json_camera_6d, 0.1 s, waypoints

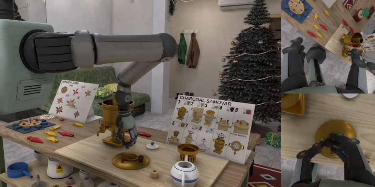R -65 233 1157, 6 94 34, 95 6 -32, 22, tips 0 -18 144, 23 12 145, 0 22 147, -23 13 145. L -561 -235 1238, 28 83 48, 96 -28 -6, 126, tips 0 76 145, 23 -74 147, 0 -74 147, -23 -74 147. Base. Camera 536, 1 -98 -19
{"right": {"position": [-0.065, 0.233, 1.157], "rotation": [0.317, -0.340, 0.885, 0.947, 0.057, -0.317], "gripper": 0.022, "thumb": [0.000, -0.018, 0.144], "index": [0.023, 0.012, 0.145], "middle": [0.000, 0.022, 0.147], "ring": [-0.023, 0.013, 0.145]}, "left": {"position": [-0.561, -0.235, 1.238], "rotation": [-0.083, -0.481, 0.873, 0.957, -0.283, -0.064], "gripper": 0.126, "thumb": [0.000, 0.076, 0.145], "index": [0.023, -0.074, 0.147], "middle": [0.000, -0.074, 0.147], "ring": [-0.023, -0.074, 0.147]}, "base": [0.000, 0.000, 0.000]}

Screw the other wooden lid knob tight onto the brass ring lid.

{"right": {"position": [-0.073, 0.236, 1.159], "rotation": [0.320, -0.336, 0.886, 0.946, 0.057, -0.320], "gripper": 0.007, "thumb": [0.000, -0.011, 0.142], "index": [0.023, 0.013, 0.145], "middle": [0.000, 0.009, 0.143], "ring": [-0.023, 0.013, 0.145]}, "left": {"position": [-0.561, -0.235, 1.238], "rotation": [-0.083, -0.482, 0.872, 0.957, -0.283, -0.065], "gripper": 0.126, "thumb": [0.000, 0.076, 0.145], "index": [0.023, -0.074, 0.147], "middle": [0.000, -0.074, 0.147], "ring": [-0.023, -0.074, 0.147]}, "base": [0.000, 0.000, 0.000]}
